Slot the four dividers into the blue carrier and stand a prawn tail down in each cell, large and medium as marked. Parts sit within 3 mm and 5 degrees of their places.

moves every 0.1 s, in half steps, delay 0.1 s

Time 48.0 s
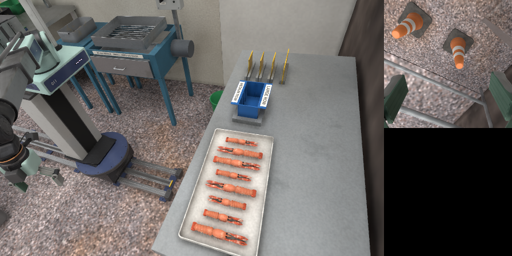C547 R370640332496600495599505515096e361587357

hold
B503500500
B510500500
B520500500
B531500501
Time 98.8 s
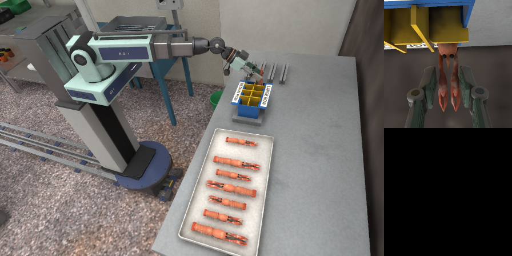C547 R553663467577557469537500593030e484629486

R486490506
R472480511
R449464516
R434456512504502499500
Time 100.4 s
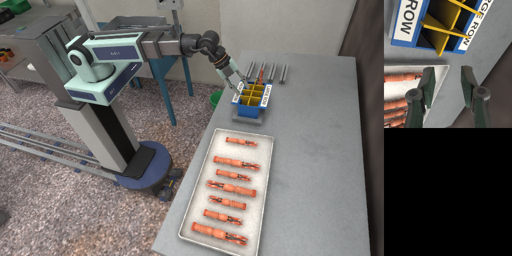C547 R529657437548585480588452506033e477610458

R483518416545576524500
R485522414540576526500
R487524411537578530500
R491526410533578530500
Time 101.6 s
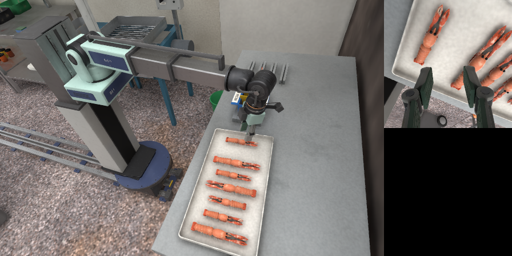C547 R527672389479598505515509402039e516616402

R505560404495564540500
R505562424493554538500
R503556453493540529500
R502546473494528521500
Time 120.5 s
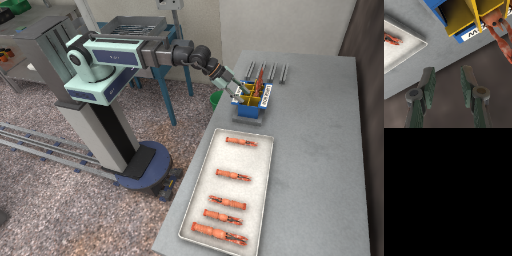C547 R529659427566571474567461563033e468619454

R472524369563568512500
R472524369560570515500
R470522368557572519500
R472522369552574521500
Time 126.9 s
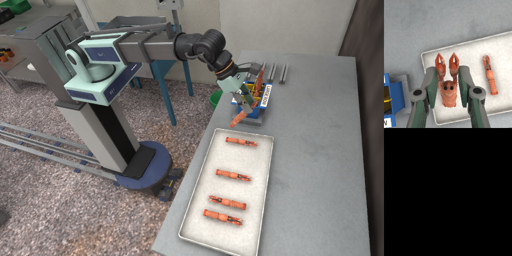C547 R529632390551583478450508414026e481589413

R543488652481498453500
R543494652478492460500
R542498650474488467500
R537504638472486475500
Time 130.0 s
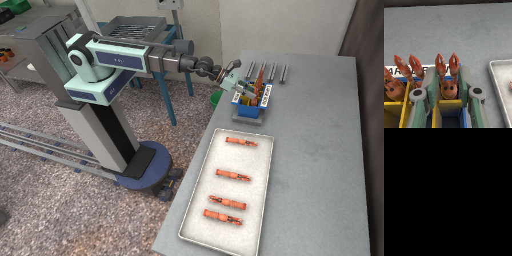C547 R541664438582547467463500407026e470634463

hold
hold
R486492504
R472484511502500501500
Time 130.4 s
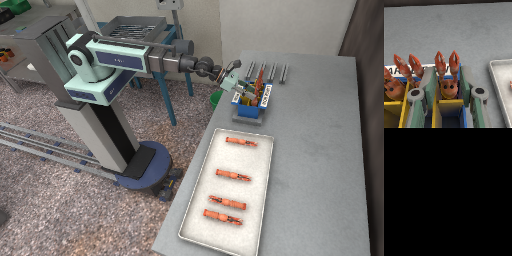C547 R541664438582547467463500407030e470634463

R452474507510504503500
R441472495517508507500
R442482464531516522500
R450496435541518539503
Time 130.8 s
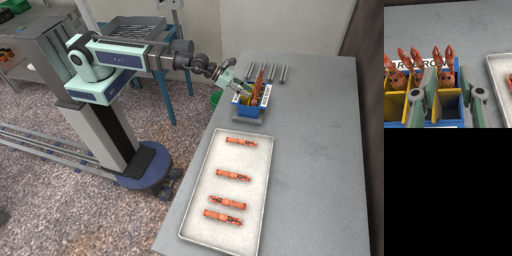C547 R534661439581550468461503408030e464630464

R468512418541514560500
R484524412537506573500
R499534412532496584500
R511542412530492588500
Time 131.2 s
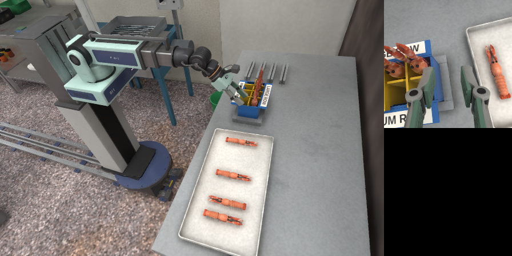C547 R528661427560576475452509413033e471618450

R524548411530488588500
R532556411533486587500
R538564411534484585500
R540570414534482583503
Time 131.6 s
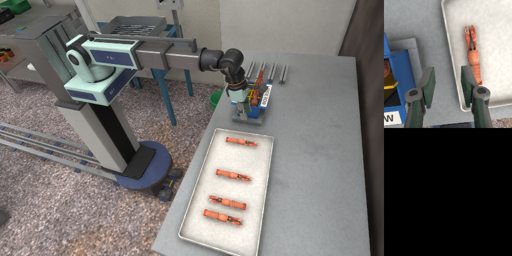C547 R531669412516598492455500411033e499614428

R536572425534484577500
R529568442530486567500
R519558464525490551500
R508546481517492534500
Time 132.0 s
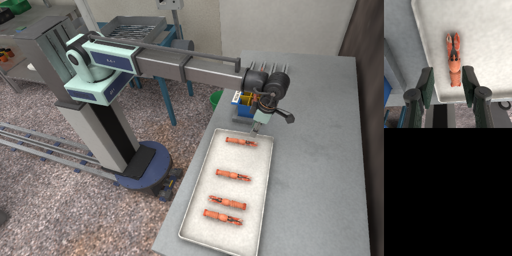C547 R537681400471595510464498407036e532626406

R502528492509496519500
hold
hold
hold
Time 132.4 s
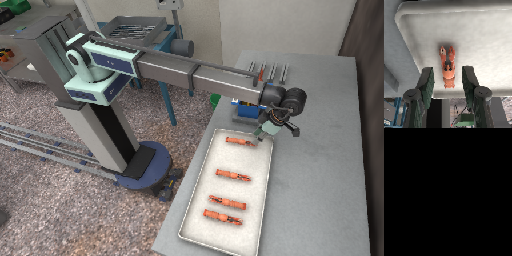C547 R538687397456588515467500405036e542635400

R500514500
R500530500
R500544500
R500548500
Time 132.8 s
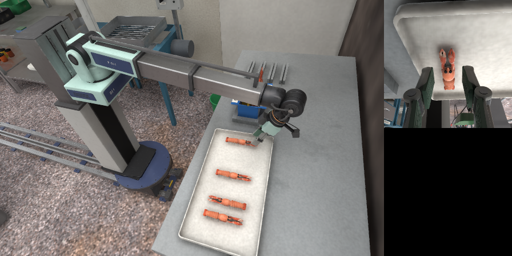C547 R538689397456588515467499405036e542636400

R500538500
hold
hold
hold
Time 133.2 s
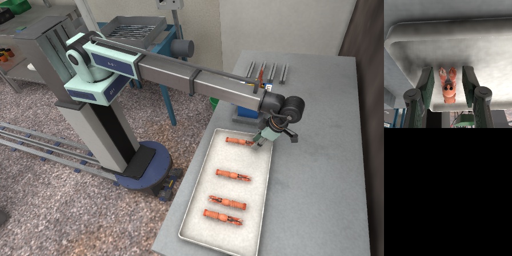C547 R538695397455588515467499405036e542642400

R500500500500500500483
hold
hold
hold
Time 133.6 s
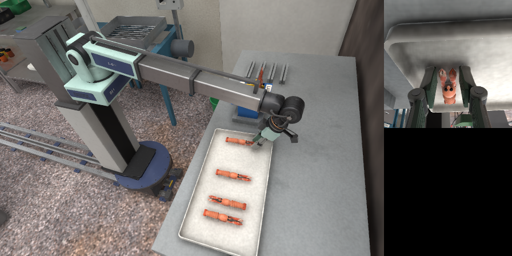C547 R538695397456588515467499405022e542642400

hold
hold
R500500500502500501496
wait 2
R500500500500500500500
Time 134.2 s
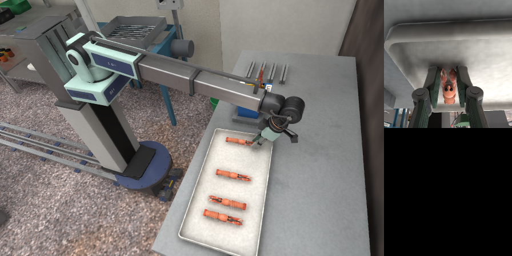C547 R538695397455588515467500405021e542642400

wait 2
R499484502
R499464504
R496438515497500495500
R493416529493502488500
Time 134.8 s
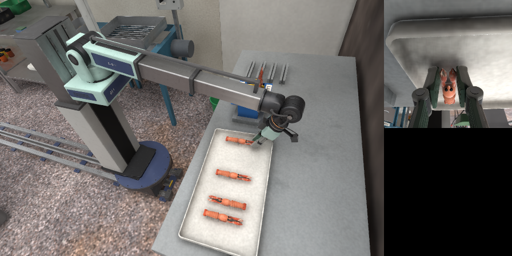C547 R538693397455588515467500405021e542640400

R489398551488506478500
R486386569482510468500
R482380582477514458500
R481378586475516451500
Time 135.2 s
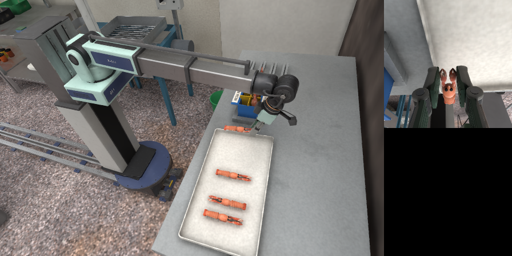C547 R537678404466593511465498406021e534624409

R483378587474518447500
R485380587475518445500
R488382590478518441500
R490386597476518439500
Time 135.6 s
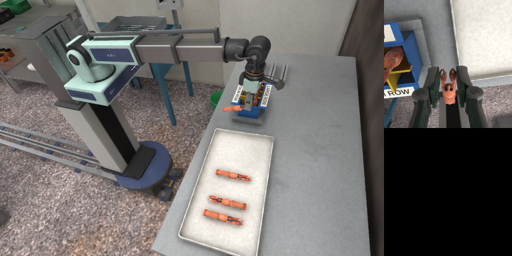C547 R534657419496600499455497411021e513603429

R497394603477518431500
R505404612474516424500
R515424619474512417500
R526446624472506419500
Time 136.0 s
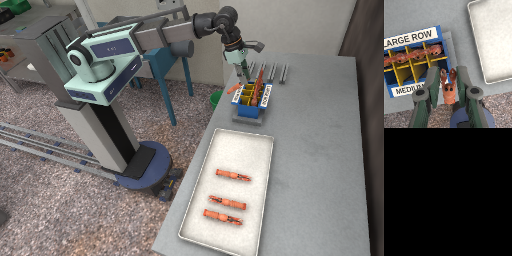C547 R532639436533593485446505416021e490591452

R538478628469496428500
R546504628465486442500
R547524616460480459500
R540536599460478472500
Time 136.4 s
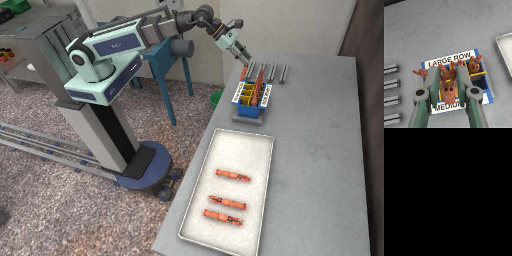C547 R537632457568567471450514415021e474599477

R528538569466480482500
R517536540474486488500
R507524519485492494500
R504512507492496498500
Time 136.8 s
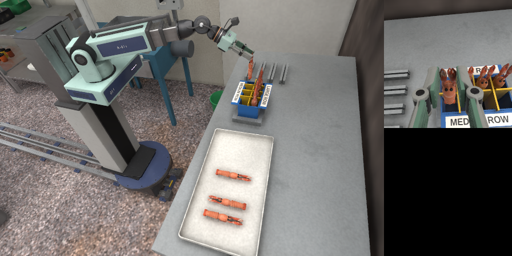C547 R542638470581550467461503408021e471612490

hold
hold
hold
R501516498
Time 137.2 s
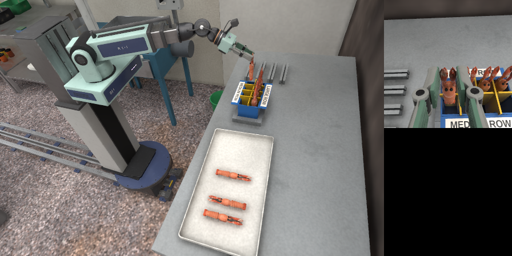C547 R542640471582548467463500407021e471614491

R499534498
R501564498
R500584500
R500598500
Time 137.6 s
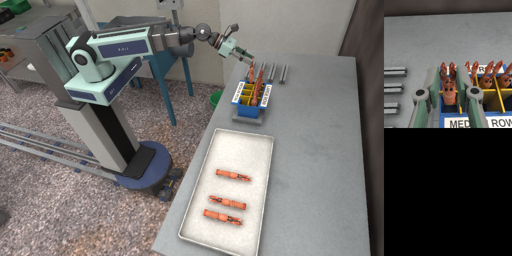C547 R542646471582547467463500407021e471618491

R500602500
R498590499499500502500
R498574499
R500554500
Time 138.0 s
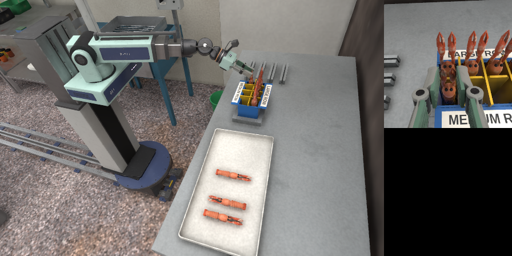C547 R542662471582547467463500407021e471631491

R500540500
R500524500
hold
hold
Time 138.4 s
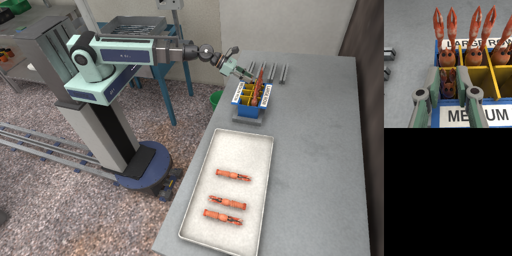C547 R542669471581548467463499407021e471637491

hold
R500502500500500500510
R500502500500500500506
hold
hold
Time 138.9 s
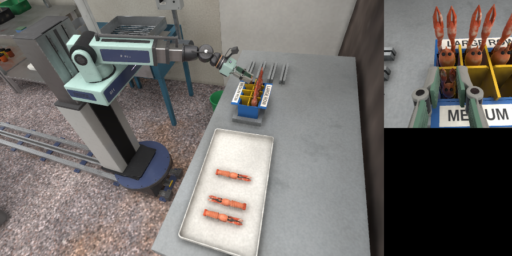C547 R542669471582547467463500407024e471638491

hold
hold
R498484501
R493466502
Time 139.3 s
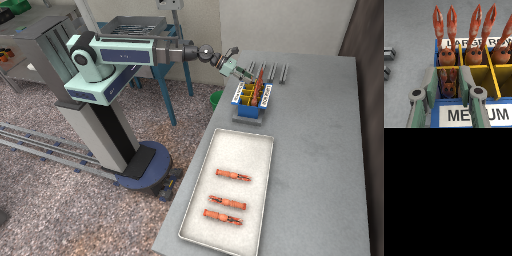C547 R542669471582547467463499407027e471638491

R485444500502502501500
R478434489508504500500
R471446458523512500500
R464470423539522503503
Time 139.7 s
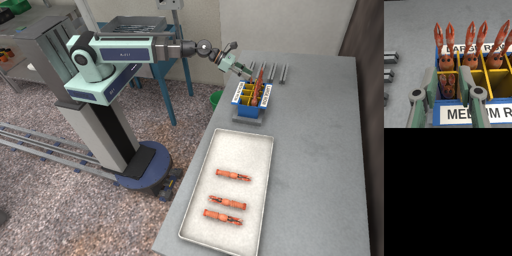C547 R540662471581548467462501408027e469631490

R457492391549530510500
R452500371553530520500
R450504365547526531500
R449506360538518540500
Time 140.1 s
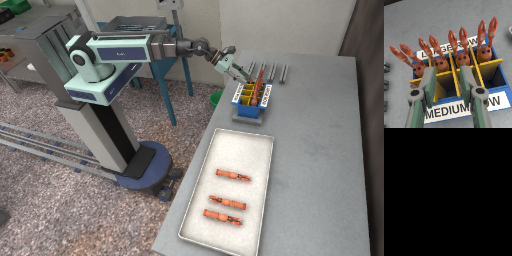C547 R534658455573561469448520417030e468623477

R454512359531510551500
R458516359524500559500
R467520357521492564500
R473524357518484566503
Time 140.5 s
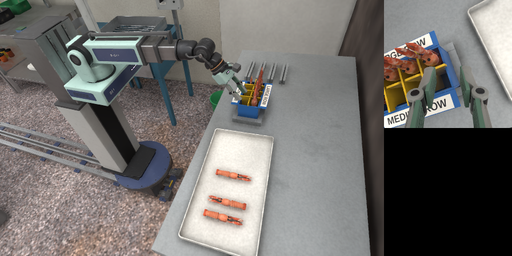C547 R527660431552583478437520425030e474614452

R479530356518480566500
R484536356519476564500
R490540355519476562500
R495542355521474558500
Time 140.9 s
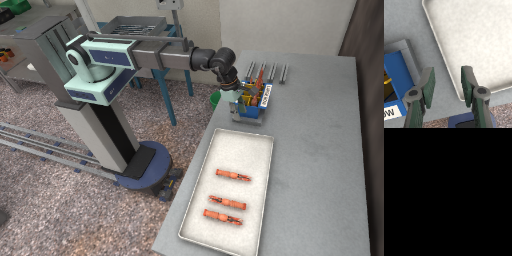C547 R523664407519598491441504420033e491610424

R500544356523474557500
R502546359524476553500
R504548359523480548500
R504550366521482542503
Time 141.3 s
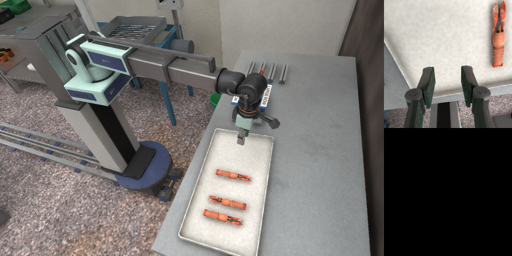C547 R524671383486599504454497411033e511616395

R505554385520484537500
R502560407518486530500
R501556440514488523500
R499548466510490515500
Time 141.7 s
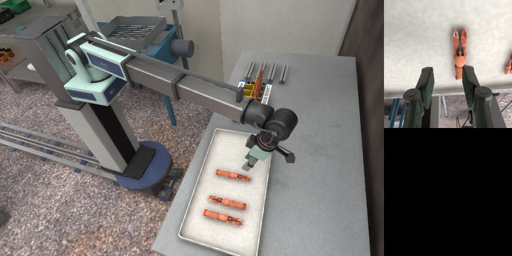C547 R525680362463592513463498407036e526627370

R500530487505494510500
hold
hold
R500500500
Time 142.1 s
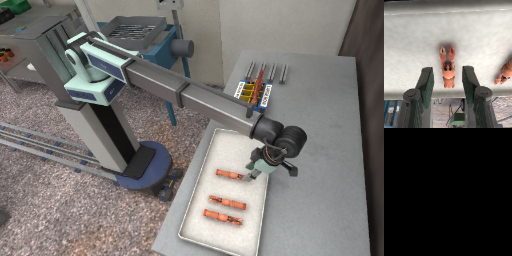C547 R525687358455588515468500405036e531635365

hold
hold
R500514500
R500528500
R500544500
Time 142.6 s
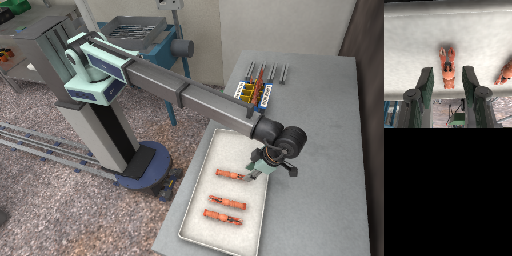C547 R525688358455588515468500405036e531635365

R502546501
R500536500
R500522500
R500508500
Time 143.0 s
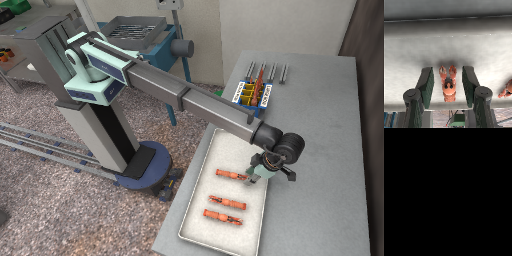C547 R525695358455588515467500405036e531642365

hold
R500500500500500500482
hold
hold
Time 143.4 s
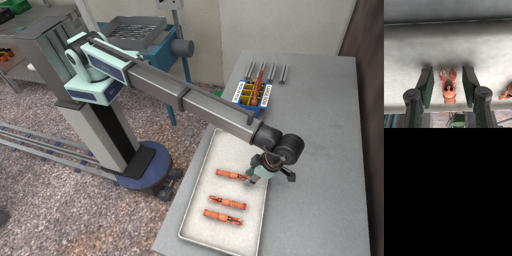C547 R525695358455588515467500405034e531642365

hold
hold
hold
R500482500500500500496
R501464504501500498500
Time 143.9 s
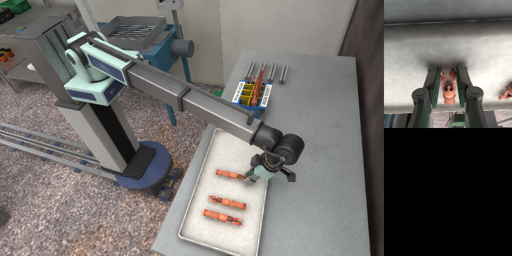C547 R525695358455588515467500405021e531642365

R500438523497500495500
R497420545495502488500
R495406576489504480500
R493398596484508470500
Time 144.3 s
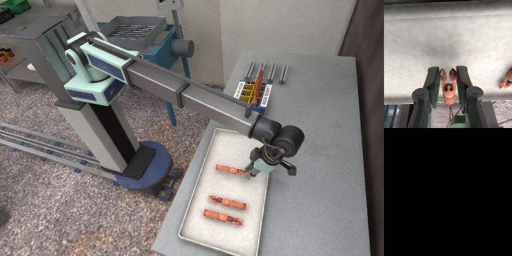C547 R525687361458590514467500406021e529634368

R493398610480512463500
R495398615477514456500
R495398615478516454500
R497398616477516452500
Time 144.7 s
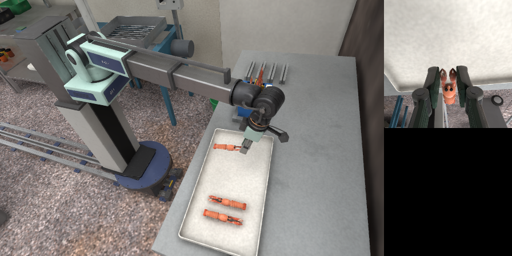C547 R523670378477597506462497408021e516615389

R501400619478516448500
R504404622478516446500
R509410628479516442500
R514416631479516438500
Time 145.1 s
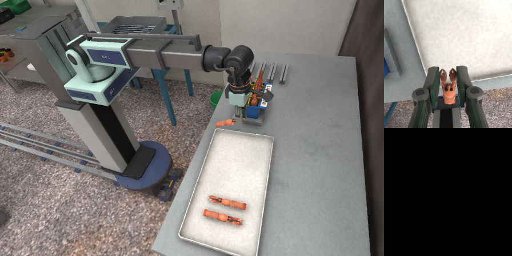C547 R523653398507600494452499412021e497599414

R521426635478516431500
R526436639479514429500
R536452642477508429500
R545466645474502432500
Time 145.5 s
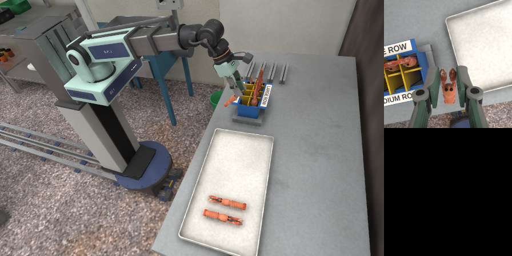C547 R525640421542589481445508417021e479594442

R552480644471492442500
R556492643467484455500
R552504630463480468500
R545514611462478479500
